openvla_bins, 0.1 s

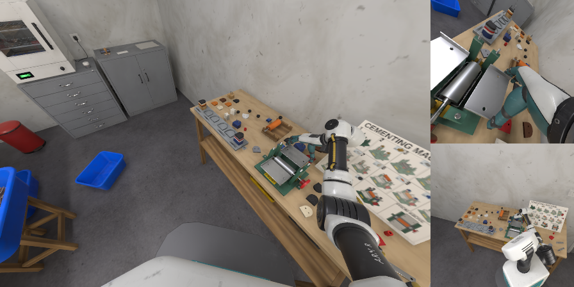R 428 42 734, 1 66 75, -57 -62 54, 96, tips 15 -21 119, 22 115 120, 4 114 122, -12 105 122, -28 103 103. Base. Camera 687, -1 -65 -76

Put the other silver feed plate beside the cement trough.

128 128 128 128 128 128 255 128 128 128 128 128 128 128 128 128 128 128 128 128 128 128 128 128 128
